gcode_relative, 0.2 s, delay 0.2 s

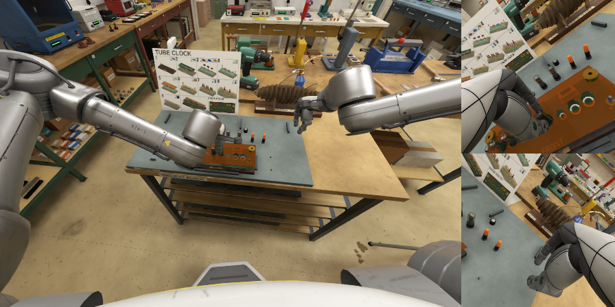R 567 -281 167, 0 0 -100, 100 -1 0, 10, tips 15 32 134, 17 70 135, 7 47 80, -11 43 71. L 545 3 95, 2 -1 -100, -99 16 -3, 5, tips 16 -35 134, 17 -64 135, 7 -48 68, -11 -47 60. Base. Head -4 50. Camera 133 -7 557, 64 -4 -77, -7 -100 0

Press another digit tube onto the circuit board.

T1 G91 G1 X0.0 Y0.0 Z0.0 A0.0 B0.0 C0.0 S10.7
T2 G91 G1 X-0.6 Y0.6 Z-9.5 A0.0 B0.0 C0.0 S0.0
T2 M100 (thumb) 0.1 -3.3 -1.2
T2 M100 (index) 0.9 3.7 -1.9
T2 M100 (ring) 0.0 1.0 -0.1
